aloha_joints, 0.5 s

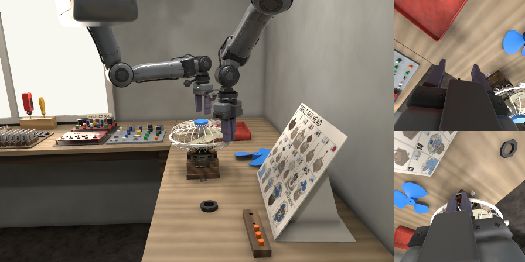R joints 72 34 -116 105 -59 -24 -127, 354 -176 163, 1 -3 -100, -97 -26 0, 12. L joints 9 0 -7 89 7 -98 0, 487 206 180, 0 0 -100, 0 -100 0, 64. Torso joints 594. Base. Camera -263 -1033 473, 48 84 -26, 86 -51 -4
[0.166, -0.003, -0.127, 1.547, 0.126, -1.712, 0.003, 0.68, 1.261, 0.599, -2.027, 1.834, -1.034, -0.419, -2.213, 0.13, 0.594, 0.000, 0.000, 0.000]

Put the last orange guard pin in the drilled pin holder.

[0.082, 0.018, -0.352, 1.705, 0.207, -1.778, 0.217, 0.68, 1.295, 0.689, -2.005, 1.927, -1.052, -0.402, -2.169, 0.00, 0.594, 0.000, 0.000, 0.000]
